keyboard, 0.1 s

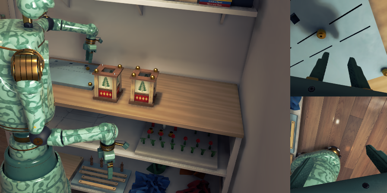R -121 945 1041, 0 100 0, 29 0 -96, 110. L -348 724 1866, -12 99 -5, 54 2 -84, 40. Base. Camera 1625, 3 47 88, 100 -6 0

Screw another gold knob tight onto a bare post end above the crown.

L> a3 f8 w8 k1 q3 j2
